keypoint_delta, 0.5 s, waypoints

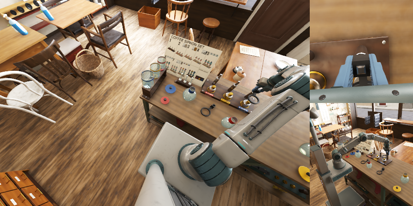R 752 641 427, 10 98 14, 86 -1 -52, 24. Base. Camera 1520, 0 89 45, 100 0 0

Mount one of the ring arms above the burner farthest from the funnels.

R500503500489501507511501493 B500500500
